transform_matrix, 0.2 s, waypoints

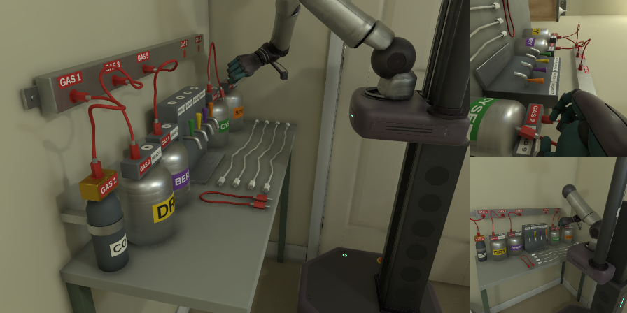R 572 -126 227, 80 9 -60, 2 98 17, 15, tips 17 26 107, 17 68 108, 6 44 74, -10 41 66, -21 40 59. Base. Camera 250 1084 508, 22 -88 -41, -97 -24 0
matrix: -0.604 0.016 0.797 0.572 0.146 0.985 0.091 -0.126 -0.783 0.172 -0.597 0.227; gripper: 0.015; thumb: 0.017 0.026 0.107; index: 0.017 0.068 0.108; middle: 0.006 0.044 0.074; ring: -0.010 0.041 0.066; little: -0.021 0.040 0.059
base: 0.000 0.000 0.000

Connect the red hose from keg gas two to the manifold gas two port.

matrix: -0.588 0.012 0.809 0.582 0.136 0.987 0.084 -0.124 -0.797 0.159 -0.582 0.214; gripper: 0.017; thumb: 0.017 0.024 0.107; index: 0.017 0.070 0.108; ring: -0.010 0.041 0.065
